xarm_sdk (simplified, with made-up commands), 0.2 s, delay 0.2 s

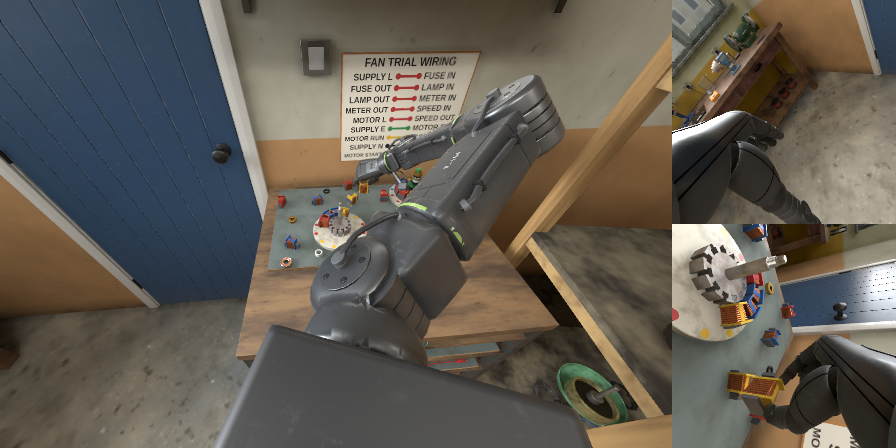R 153 -745 974, 16 -55 -82, 96 28 0, 15, tips 13 21 104, 13 58 105, 6 38 53, -9 35 47, -18 35 43. L 504 262 1066, 0 0 -100, -100 0 0, 81, tips 13 10 103, 18 -89 104, 3 -90 105, -11 -90 102, -24 -88 86. Base. Head -75 43. Camera 72 -81 1406, 19 -71 -68, -97 -26 0
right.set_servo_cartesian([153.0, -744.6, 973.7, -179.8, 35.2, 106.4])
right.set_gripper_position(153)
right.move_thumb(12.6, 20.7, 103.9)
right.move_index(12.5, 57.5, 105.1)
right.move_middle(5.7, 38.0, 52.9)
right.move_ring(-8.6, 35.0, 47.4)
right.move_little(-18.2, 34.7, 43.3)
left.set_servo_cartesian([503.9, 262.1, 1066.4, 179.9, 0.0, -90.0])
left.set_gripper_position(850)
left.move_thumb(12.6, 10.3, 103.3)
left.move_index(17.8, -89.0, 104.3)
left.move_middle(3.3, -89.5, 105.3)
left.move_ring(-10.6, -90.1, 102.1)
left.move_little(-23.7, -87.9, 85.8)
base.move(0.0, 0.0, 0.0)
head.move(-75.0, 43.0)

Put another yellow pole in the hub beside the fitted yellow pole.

right.set_servo_cartesian([162.7, -702.1, 977.0, -179.7, 34.8, 127.6])
right.set_gripper_position(0)
right.move_thumb(12.7, 27.9, 102.4)
right.move_index(13.4, 50.3, 103.6)
right.move_middle(5.7, 37.5, 53.3)
right.move_ring(-8.8, 34.8, 47.6)
right.move_little(-17.7, 33.9, 43.9)
left.set_servo_cartesian([504.1, 261.9, 1066.3, 180.0, 0.0, -90.0])
